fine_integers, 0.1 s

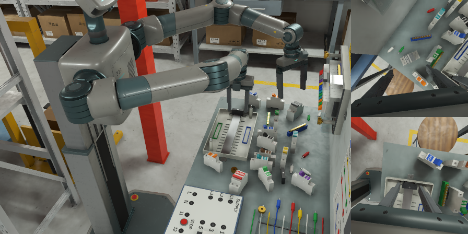R 515 276 46, 1 0 -100, 100 -9 1, 64. L 744 344 110, 10 -12 -99, -77 -64 0, 114. Base. Camera 624 -988 977, -25 76 -61, 97 24 -9
51510,27585,4627,23169,21138,121,6365,74437,34386,11028,27766,-12980,2252,11392,0,0,0

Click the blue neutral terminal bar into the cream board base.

51596,26407,9309,22797,21540,98,6365,75412,27188,10847,27051,-12640,4037,11392,-1,0,-3
